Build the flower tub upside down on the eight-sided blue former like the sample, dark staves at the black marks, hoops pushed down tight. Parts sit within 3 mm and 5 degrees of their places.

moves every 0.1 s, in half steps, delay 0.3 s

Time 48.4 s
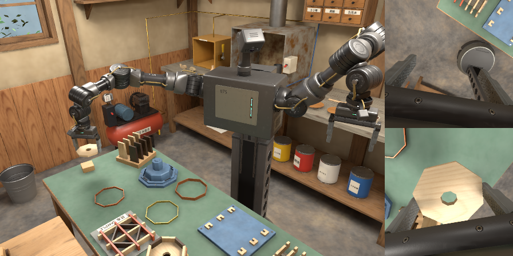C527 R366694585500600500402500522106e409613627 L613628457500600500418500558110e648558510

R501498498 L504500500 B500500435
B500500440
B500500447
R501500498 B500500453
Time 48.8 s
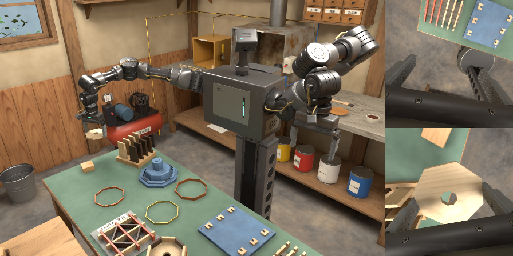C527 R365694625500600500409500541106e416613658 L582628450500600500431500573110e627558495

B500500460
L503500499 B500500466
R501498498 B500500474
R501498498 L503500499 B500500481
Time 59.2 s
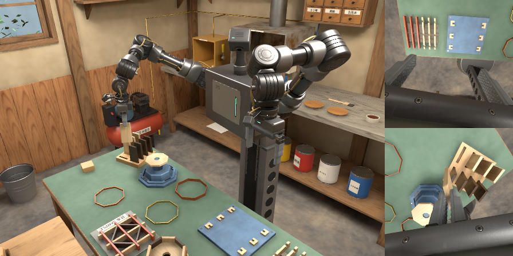C527 R414670592496600501474498597007e433584648 L551628450500600500447500585110e604558485

R565506432508394503500e528482432
R553504445506414501500
R538504462503438502500
R519504481502466501500
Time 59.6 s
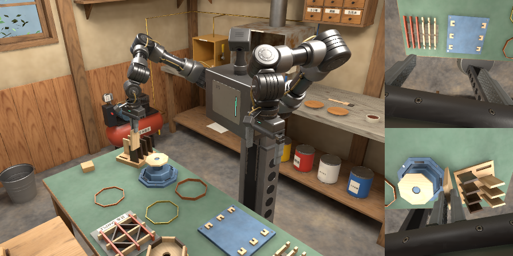C527 R429671576492600501410493542007e439580632 L551628450500600500447500585110e604558485

R506502494
hold
hold
hold
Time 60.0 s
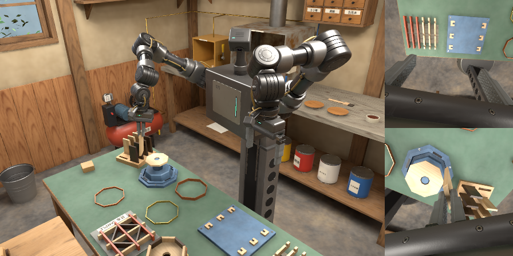C527 R436672569491600501401491507007e441579627 L552628450500600500447500585110e604558485

hold
R502516501
R501538503
R501570503
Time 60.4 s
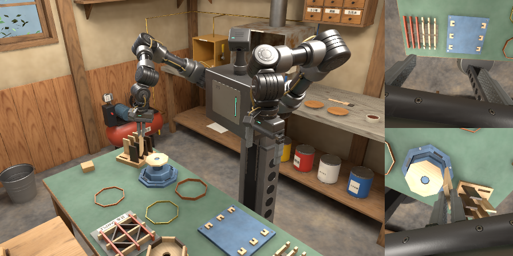C527 R436672569491600501401491506007e441579627 L551628450500600500447500585110e604558485

R499590502498500499500
R502600501
R502594501e478558479
R504576500
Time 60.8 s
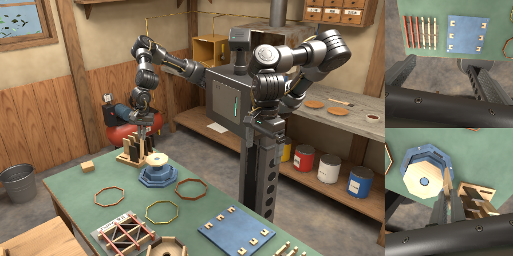C527 R436681570491600501401491506007e437586624 L552628450500600500447500585110e604558485

R507558500
R506542499
R502530501
R500516500
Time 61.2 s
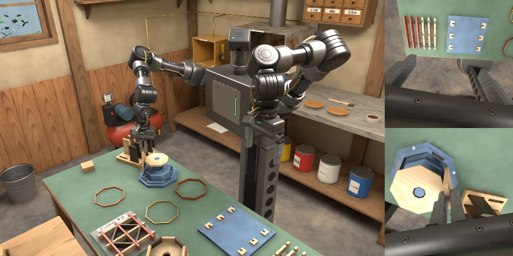C527 R436696570491600501401491506007e434594621 L551628450500600500447500585110e604558485

R500506500500500500516
hold
hold
hold
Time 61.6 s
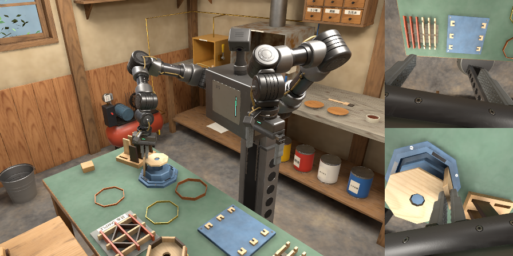C527 R437703570491600500401491506007e433599620 L551628450500600500447500585110e604558485

hold
hold
hold
hold
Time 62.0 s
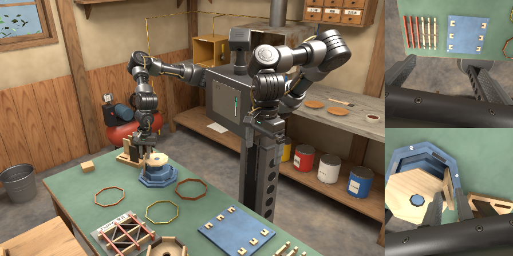C527 R437703570491600500401491506023e433599620 L552628450500600500447500585110e604558485

R502480501
R501462506501496498500
R491448530502474497500
R478454562503448495503
R460470595504418493500e479480607
R449490617505398491504e471506628
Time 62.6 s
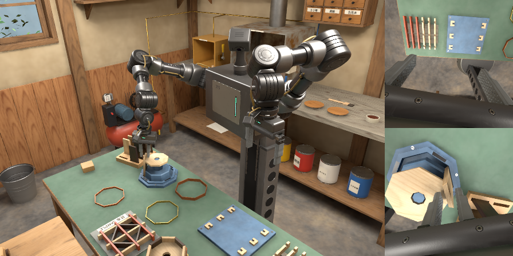C527 R437700570491600500401491505023e434597621 L551628450500600500447500585110e604558485

R443504622505392491500e466532634
R447506613503398492500e477532625
R459504590501418494500e487526598
R474502561502442497500e492524570
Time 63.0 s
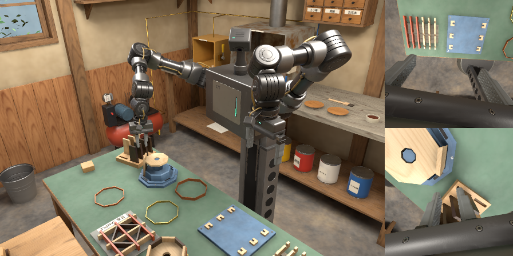C527 R429694588496600500412496452027e429594645 L552628450500600500447500585110e604558485

R487500532501468498500e494520536
R495502511
hold
hold
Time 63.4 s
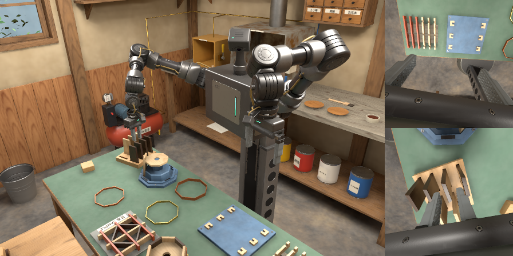C527 R422694604500600500445499416027e427599660 L551627450500600500447500585110e604558485

hold
hold
hold
R500498500
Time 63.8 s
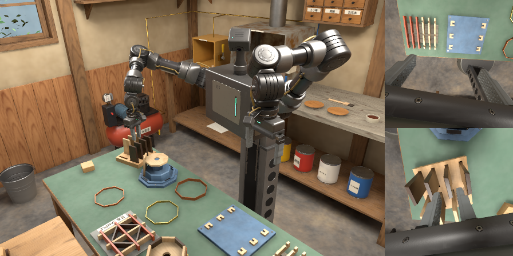C527 R422695604500600500448500415027e426600660 L551628450500600500447500585110e604558485

R500498500500498500500
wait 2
R502520501
R502540501
R502554501
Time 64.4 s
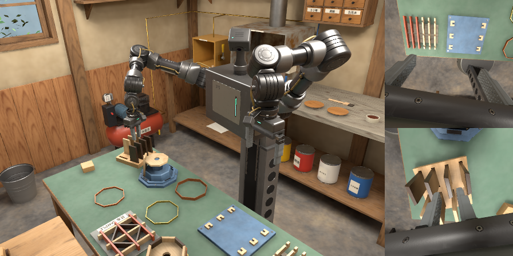C527 R422694604500600500448500414027e426600660 L551628450500600500447500585110e604558485

R500550500500500500472
R500534500
hold
hold
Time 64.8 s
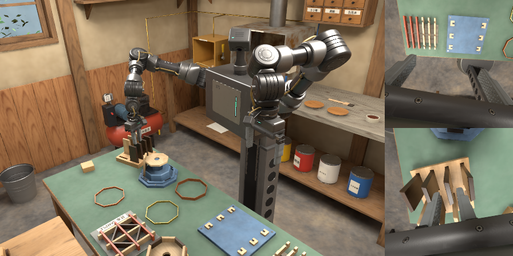C527 R422701604500600500448500414027e425603659 L551628450500600500447500585110e604558485

hold
hold
R500496500
R500480500
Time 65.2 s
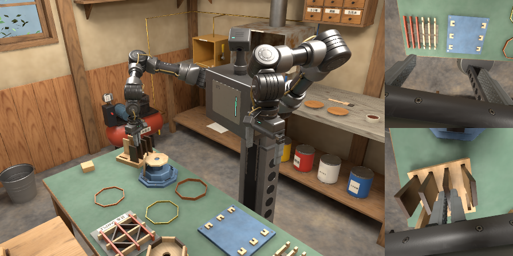C527 R422704604500600500448500414007e424606658 L552628450500600500447500585110e604558485

R500458500
R500424500
R500396500
R500372500e533420516
R502368497502506501500
